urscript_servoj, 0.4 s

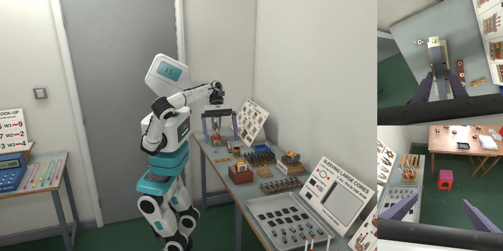R joints 153 24 -117 95 109 -113 114, 429 -257 466, 27 -58 -77, -91 -42 0, 128. L joints 67 125 -79 101 102 -80 85, 166 642 137, 0 0 -100, 95 32 0, 43. Torso joints 355. Base. Camera 728 -1478 1060, -33 86 -38, 94 33 -5
servoj([2.6698, 0.4265, -2.0428, 1.6575, 1.9058, -1.9674, 1.9950]) # right
rq_move(0) # right
servoj([1.1654, 2.1789, -1.3777, 1.7657, 1.7716, -1.3913, 1.4873]) # left
rq_move(169) # left
set_torso([0.355])
set_base([0.000, 0.000, 0.0000])

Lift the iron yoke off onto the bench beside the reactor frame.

servoj([1.1662, 2.1751, -1.4083, 1.7691, 1.7632, -1.3594, 1.4885]) # left
rq_move(249) # left
set_base([0.000, 0.000, -0.0002])
